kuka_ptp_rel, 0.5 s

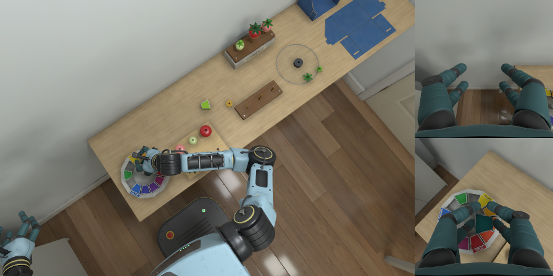R joints 28 41 -50 123 36 -69 111, 459 -65 123, 46 38 -80, 64 -77 0, 9, tips 19 -13 131, 19 13 131, -19 24 131, -19 -23 132. L joints 13 12 21 143 24 -104 87, 470 328 323, 82 0 -58, 0 -100 0, 58, tips 19 37 131, 19 -37 131, -19 -37 131, -19 37 131. Torso joints 743. Base. Camera 219 -184 1213, 15 -12 -98, -58 -81 1

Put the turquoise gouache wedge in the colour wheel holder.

R: PTP_REL {A1 -1.29, A2 -28.25, A3 -11.81, A4 -13.83, A5 -33.42, A6 -21.43, A7 30.60}
L: GRIP(58.1)
